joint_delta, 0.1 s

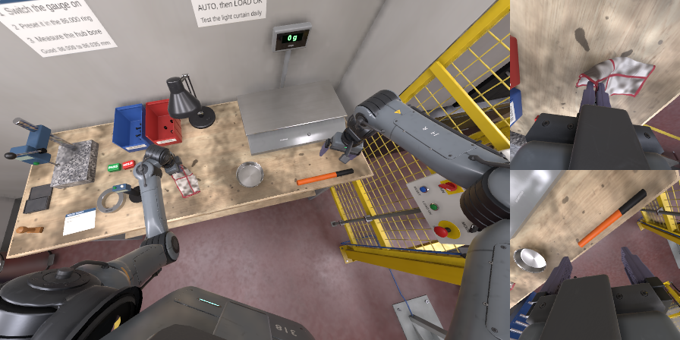R joints 96 21 -121 66 -66 16 136, 604 -216 268, 0 0 -100, 0 -100 0, 94. L joints 4 5 37 89 -39 -89 -48, 413 477 94, 8 7 -99, -76 -65 -11, 7. Torso joints 694. Base. Camera 214 15 902, 35 10 -93, 27 -96 0

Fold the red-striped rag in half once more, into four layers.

R500500500501500499501500 L416488465594505549530501 B500500500
